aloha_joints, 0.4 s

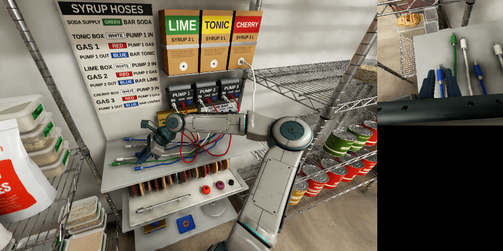R joints -112 -59 -83 118 -30 43 -43, 501 117 59, 15 69 -71, 98 -20 1, 18. Torso joints 301. Base. Head -23 34. Camera 5 115 531, 76 -33 -56, -39 -92 0
[-1.963, -1.026, -1.452, 2.060, -0.532, 0.757, -0.746, 0.17, 0.301, 0.000, 0.000, 0.000, -0.405, 0.594]

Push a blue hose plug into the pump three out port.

[-2.002, -1.070, -1.537, 2.095, -0.582, 0.699, -0.784, 0.17, 0.301, 0.000, 0.000, 0.000, -0.404, 0.595]
